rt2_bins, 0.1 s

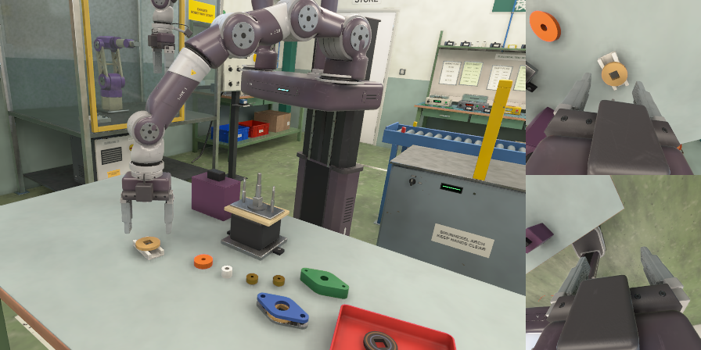R 325 -384 369, 0 -1 -100, 0 -100 1, 94. L 563 135 60, 0 0 -100, 88 -47 0, 77. Base. Camera 797 851 438, -58 -76 -31, -81 59 7

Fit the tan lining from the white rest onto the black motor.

0 128 128 128 128 128 128 0 128 128 128 128 128 128 46 128 128 128
